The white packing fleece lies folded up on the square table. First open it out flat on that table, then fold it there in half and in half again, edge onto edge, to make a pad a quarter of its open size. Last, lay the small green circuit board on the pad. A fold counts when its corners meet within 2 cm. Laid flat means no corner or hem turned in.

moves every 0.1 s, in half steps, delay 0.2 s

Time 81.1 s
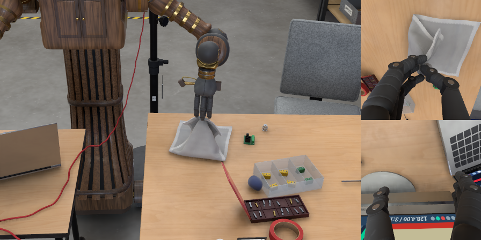C534 R306743549500600500600500507126t500425645i523574647m500574647r477574647e320702632 L528735612498600491516509598001t500508645i523503645m500489649r477502644e542701699

hold
L498498501502500499500
hold
hold
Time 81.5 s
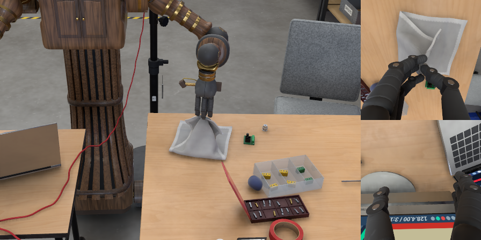C534 R306743549500600500600500507126t500425645i523574647m500574647r477574647e320702632 L529737616499600496516504599001t500508645i523503645m500489649r477502644e542701700

hold
hold
L504516513504500500500
L506534526509500500500
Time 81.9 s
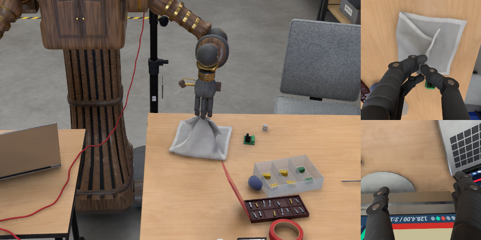C534 R306743549500600500600500507126t500425645i523574647m500574647r477574647e320702632 L528737616499600497516503599001t500508645i523503645m500489649r477502644e541702699

L505544533511500499500
L505546538510500497500
L506546539510500497500
L507542537510500497500
